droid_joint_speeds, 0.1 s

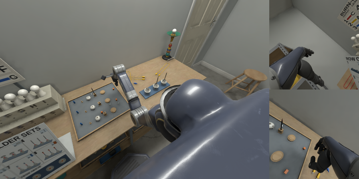R joints 10 35 6 76 -2 -74 -1, 613 -322 141, 0 0 -100, 97 -24 0, 13, tips 17 27 107, 17 67 108, 6 44 74, -10 40 66, -22 40 59. L joints 82 28 -72 134 -39 -82 33, 398 458 392, 34 71 -62, -45 -46 -77, 96, tips 15 12 123, 21 -106 124, 4 -106 125, -13 -107 122, -28 -104 102. Torso joints 609. Base. Head -43 49. Camera 90 -53 716, 47 -45 -76, -69 -73 0

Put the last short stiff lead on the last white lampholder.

[-0.42, 0.37, -0.15, -0.61, -0.37, 0.15, 0.69, 0.86, 0.000, 0.000, 0.000, 0.000, 0.000, 0.000, 0.000, 0.000, 0.000, 0.000, 0.000, 0.000, 0.000, 0.000, 0.000, 0.00, 0.00, 0.00, 0.00, 0.00, 0.00, 0.00, 0.00, 0.000, 0.000, 0.000, 0.000, 0.000, 0.000, 0.000, 0.000, 0.000, 0.000, 0.000, 0.000, 0.000, 0.000, 0.000, 0.000, 0.000, 0.000, 0.00, 0.00, 0.00]
